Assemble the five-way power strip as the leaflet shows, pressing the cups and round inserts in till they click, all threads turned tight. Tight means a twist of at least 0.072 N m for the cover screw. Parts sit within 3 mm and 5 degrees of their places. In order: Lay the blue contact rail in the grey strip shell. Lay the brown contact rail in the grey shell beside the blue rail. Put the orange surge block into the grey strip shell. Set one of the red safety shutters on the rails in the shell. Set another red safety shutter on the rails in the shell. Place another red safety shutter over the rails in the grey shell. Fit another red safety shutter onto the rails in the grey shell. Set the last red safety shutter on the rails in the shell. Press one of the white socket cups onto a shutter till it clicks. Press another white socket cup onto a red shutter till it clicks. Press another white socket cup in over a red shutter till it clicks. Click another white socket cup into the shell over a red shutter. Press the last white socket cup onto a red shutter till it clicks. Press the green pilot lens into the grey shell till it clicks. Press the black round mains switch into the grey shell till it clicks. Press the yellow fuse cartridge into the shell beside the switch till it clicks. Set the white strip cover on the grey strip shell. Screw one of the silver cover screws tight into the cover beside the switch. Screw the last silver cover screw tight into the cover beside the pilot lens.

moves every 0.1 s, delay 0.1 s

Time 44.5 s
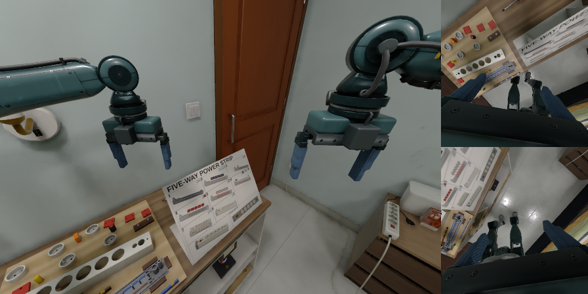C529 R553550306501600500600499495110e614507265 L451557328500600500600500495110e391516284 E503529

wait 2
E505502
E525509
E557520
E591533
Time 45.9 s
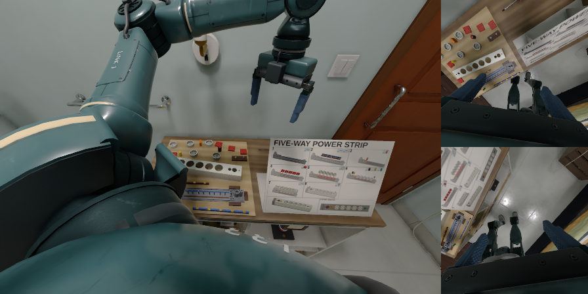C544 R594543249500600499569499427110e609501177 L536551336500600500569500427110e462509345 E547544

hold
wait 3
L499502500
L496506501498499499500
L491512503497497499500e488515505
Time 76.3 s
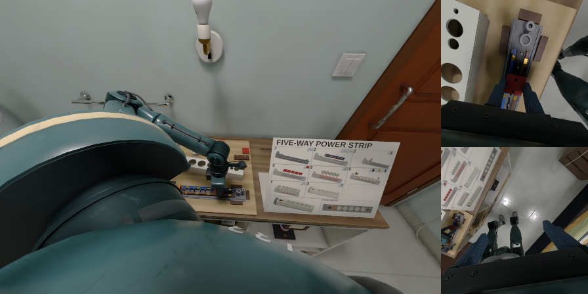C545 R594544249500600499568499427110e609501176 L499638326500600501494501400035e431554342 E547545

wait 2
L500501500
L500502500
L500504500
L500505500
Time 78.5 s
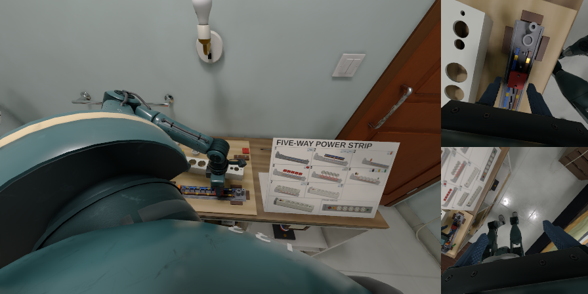C545 R594544249500600499568499427110e609501177 L499635330500600501493501400052e430552342 E547545

L500489559500505500500
L500494560500505500500
L500497560500505500500
L500499561500505500500
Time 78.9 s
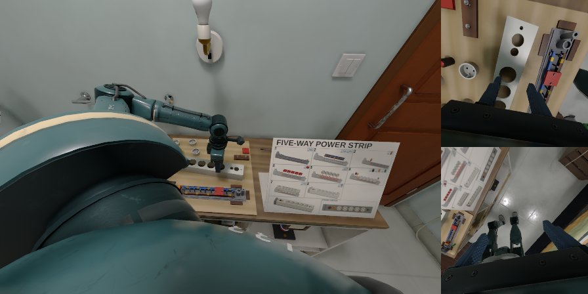C545 R594544248500600499568499427110e609501176 L499629354500600500486500401052e429549342 E547545

L499501561500506500500
L499503562501506500500
L499505562501505500500e528507510
L499508558501505500500
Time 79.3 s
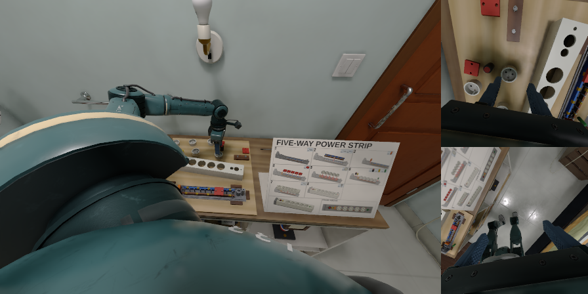C545 R594544248500600499568499427110e609501176 L498629380501600499478499402052e436552345 E547545

L500511556501505500500
L499514542
L499515527501502501500
L499511515
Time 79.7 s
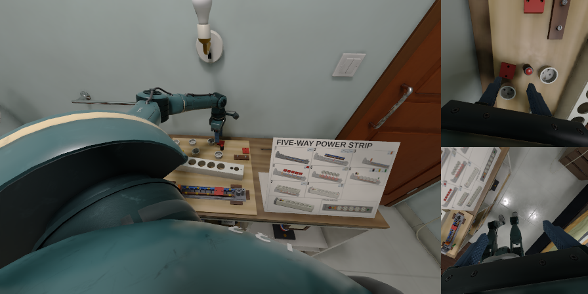C545 R594543248500600499568499427110e609501176 L498633403501600499473499404052e451556348 E547545

L500505506
hold
hold
L500511499
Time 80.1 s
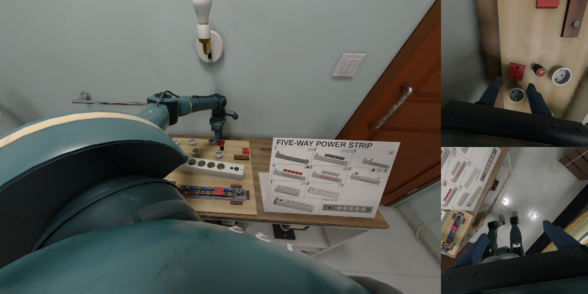C545 R594543248500600499568499427110e609501176 L498636407500600500472500404052e456558348 E547545

L500521499
L500523499
L500518500
L500511500
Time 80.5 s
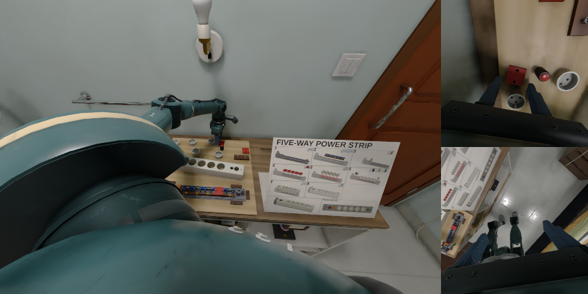C545 R594543248500600499568499427110e609501176 L498642406500600500472500404052e459561347 E547545

L500506500
hold
hold
L500500500500500500460
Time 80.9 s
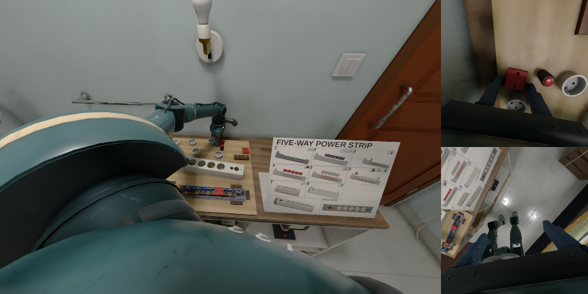C545 R594543248500600499568499427110e609501176 L498646406500600500472500404052e461563347 E547545

L500500500500500500460
L500500500500500500460
L500500500500500500460
hold
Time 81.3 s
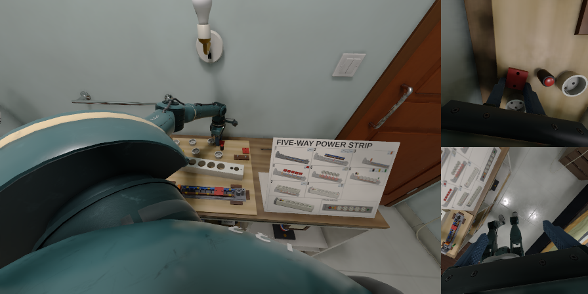C545 R594543248500600499568499427110e609501176 L498646406500600500472500404036e461563347 E547545

hold
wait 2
L500488500
L500475498
L498465489500499500500
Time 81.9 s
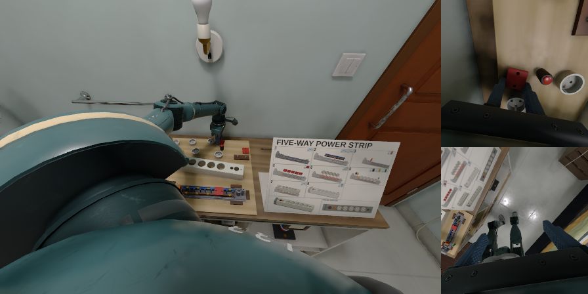C545 R594543248500600499568499427110e609501176 L498642406500600500472500404035e460562347 E547545

L496464476500498500500e461476500
L493471462500497500500
L491482450499496500500
L490491444499496500500
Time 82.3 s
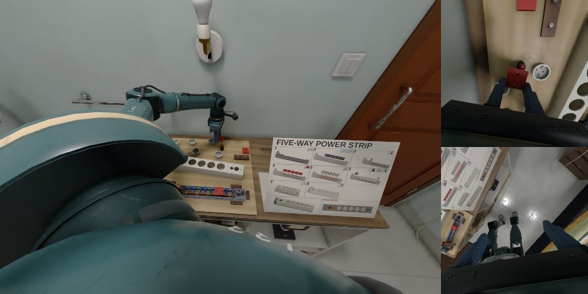C545 R594543248500600499568499427110e609501176 L496629394500600501475501403035e444553347 E547545

L490495443499495500500
L490499443499495500500
L490501444499495500500
L490504443499495500500
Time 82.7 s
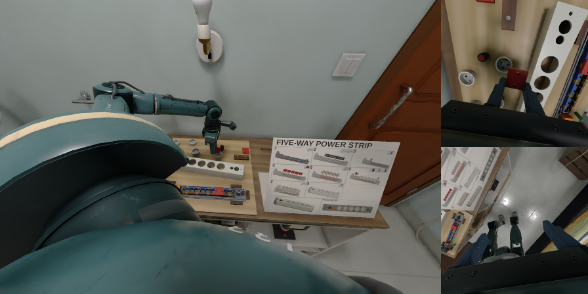C545 R594543248500600499568499427110e609501176 L492627370500600501482501402035e428548342 E547545

L490505443499495499500
L490507444499496500500
L490509444499496500500
L491512449499496500500
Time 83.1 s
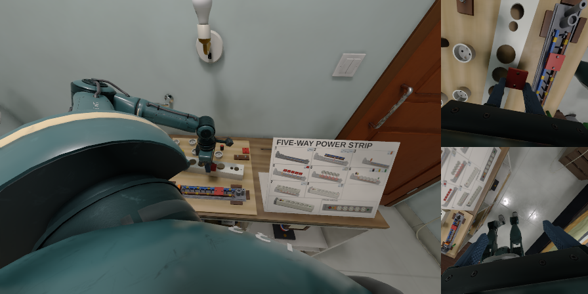C545 R594543248500600499568499427110e609501177 L488630346500600501488501401035e420544337 E547545

L491514454500496500500
L494515467500497500500
L497514479
L499509491
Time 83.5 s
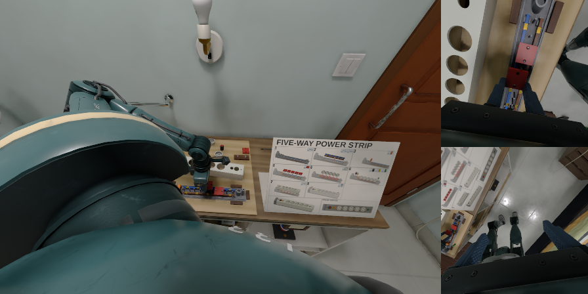C545 R594543249500600499568499427110e609501177 L484636329500600501493501400035e418544336 E547545

L500504497
L500501500
hold
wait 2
L500502500
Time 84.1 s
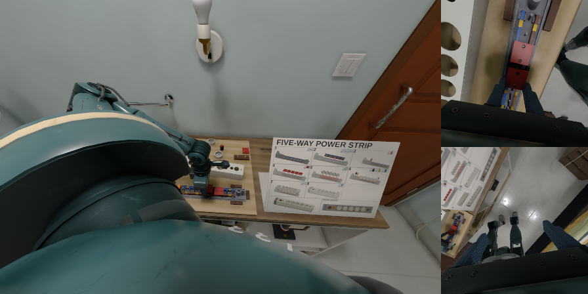C545 R594543248500600499568499427110e609501176 L484638328500600500493500400035e419546336 E547545

L500503500
L499505500
L499506500
L500506500
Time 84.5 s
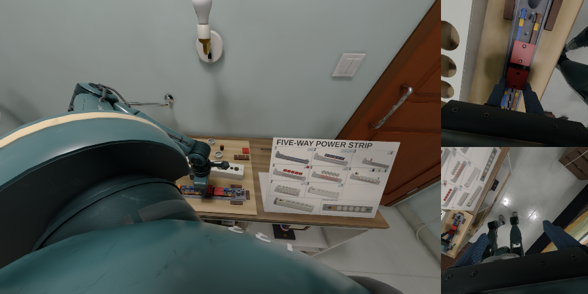C545 R594543248500600499568499427110e609501176 L484639328500600501493501400035e419546336 E547545

L500506500
L500506500
L500504500
hold
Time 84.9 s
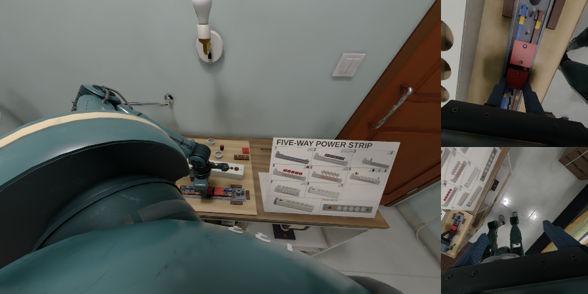C545 R594543248500600499568499427110e609501176 L484642328500600500493500400035e420547336 E547545

hold
L500500500500500500510
hold
hold
hold
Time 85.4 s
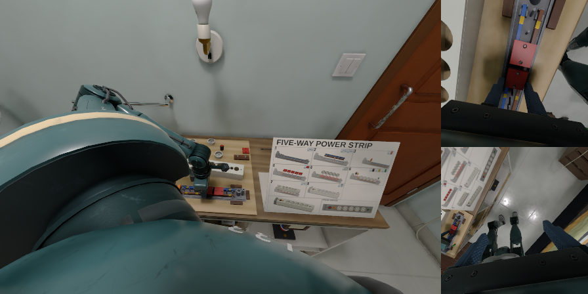C545 R594543248500600499568499427110e609501176 L484642328500600500493500400045e420548337 E547545

L500497500500499500507
L498486501500498500500
L493477504500494500500
L480479510500484500500
